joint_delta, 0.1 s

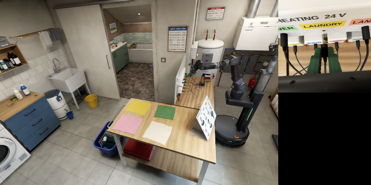R joints -27 36 52 -15 64 30, 720 208 339, 52 0 -85, 1 -100 0, 13. Torso joints 456. Base. Camera 601 1948 1252, 37 -74 -56, -92 -39 -9

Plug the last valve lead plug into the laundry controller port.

R500500500500500501487
